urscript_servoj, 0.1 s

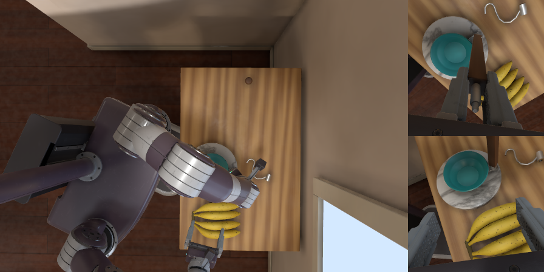R joints 2 45 9 117 68 46 13, 367 -52 1032, -14 67 -73, 98 19 -2, 94. L joints -7 12 30 110 -1 28 -108, 381 152 1084, -1 1 -100, 90 -43 -1, 21. Torso joints 860. Base. Camera 245 255 2172, -2 -2 -100, 90 43 -3
servoj([0.0354, 0.7907, 0.1590, 2.0446, 1.1860, 0.7952, 0.2208]) # right
rq_move(0) # right
servoj([-0.1202, 0.2148, 0.5295, 1.9119, -0.0136, 0.4970, -1.8882]) # left
rq_move(197) # left
set_torso([0.860])
set_base([0.000, 0.000, 0.0000])

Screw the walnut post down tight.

servoj([-0.1175, 0.2161, 0.5293, 1.9086, 0.0009, 0.5049, -2.3501]) # left
rq_move(254) # left
